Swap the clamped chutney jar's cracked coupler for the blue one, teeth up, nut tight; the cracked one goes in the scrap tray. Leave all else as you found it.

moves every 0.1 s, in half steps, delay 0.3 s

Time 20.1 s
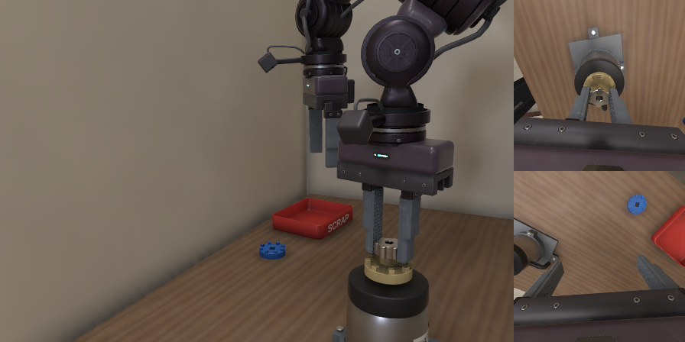C514 R525537423500600500493500600110e593447448 L534553364500600500424500565028e559450298

L502494496500388500500
L502494496500388500500
L502494496500388500500
L502494496500386500500
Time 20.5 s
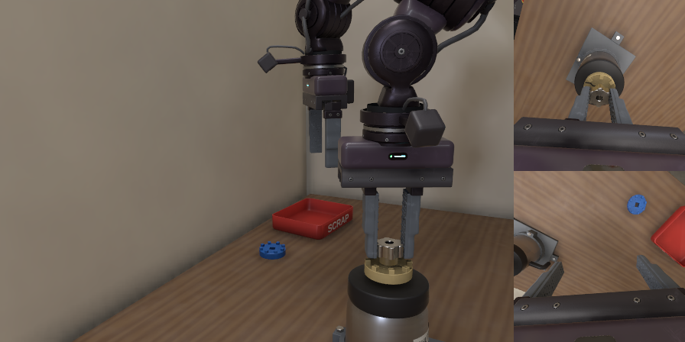C514 R525537423500600500493500600110e593447448 L534553364500600500401500488028e553457295

L502494496502386499500e497508502
L503494498502388499500e503494505
L503494498500388500500e502498503
L503494498500388500500e502500503
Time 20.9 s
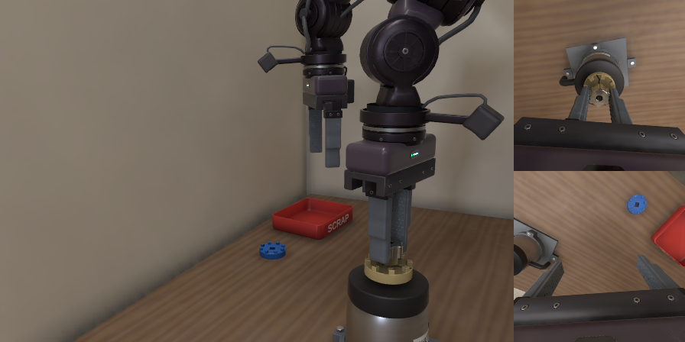C514 R525537423500600500493500600110e593447448 L534553364500600500446500416028e551462294

L503494498502388499500e502498503
L503494498502388499500e499502503
L503494498500388500500e499502503
L503494498500386500500e501500502
